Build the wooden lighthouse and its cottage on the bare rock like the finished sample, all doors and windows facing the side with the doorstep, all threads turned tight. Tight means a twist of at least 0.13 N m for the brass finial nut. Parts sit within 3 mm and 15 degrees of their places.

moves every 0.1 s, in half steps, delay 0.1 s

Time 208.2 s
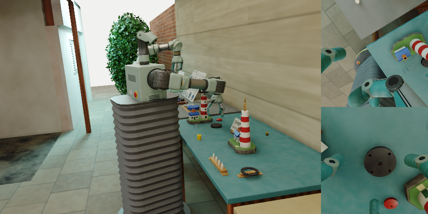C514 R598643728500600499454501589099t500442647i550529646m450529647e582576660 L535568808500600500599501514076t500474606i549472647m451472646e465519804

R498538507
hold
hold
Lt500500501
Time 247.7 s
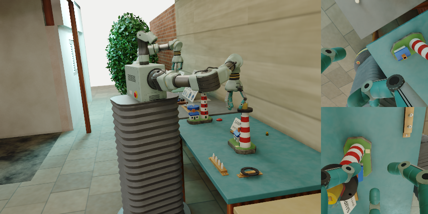C514 R591602598500600500412500547047t500468646i527515646m473516647e548552543 L535568807499600500599501514076t500474604i549472647m451472646e465519804

R413614453500522500500e408550457 Lt500500502
R412614451500522500500e408546463
R413614453500522500500e405546467 Lt500500502
R413614455500522500500e407536472
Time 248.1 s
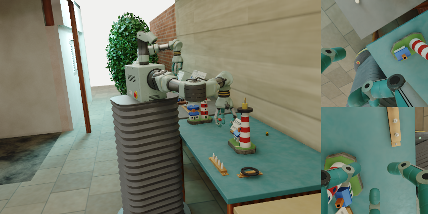C514 R578620590500600500418500557047t500468646i527516646m473516647e531561536 L535568808499600500599501514076t500474606i549472647m451472646e465519804

R418614457500520500500e413532478 Lt500500498
R439606467500516500500e446514488 Lt500500497
R463592480e486496497
R482562492500504500500e508486499
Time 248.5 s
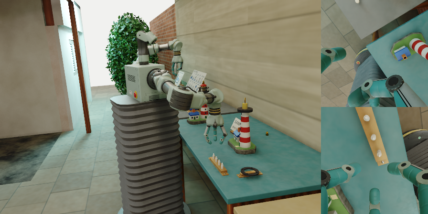C514 R566640583500600500425500566047t500468646i527516646m473516647e520564533 L535568807500600500599501514076t500474604i549472647m451472646e466519804

R493530498
hold
R497498499 Lt500500501
hold
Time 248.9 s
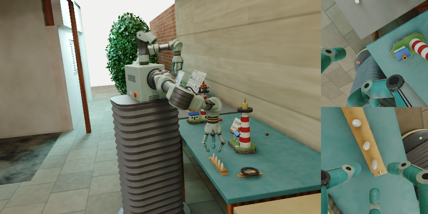C514 R565646583500600500425500567047t500468646i527516646m473516647e521563533 L535568808499600500599501514076t500474604i549472647m451472646e466519804

Rt500503500i497498500m503498500 Lt500500501
Rt500511500i491495500m509494500 Lt500500502
Rt500503499i496498499m504497499
Rt500501500i499499500m502499500
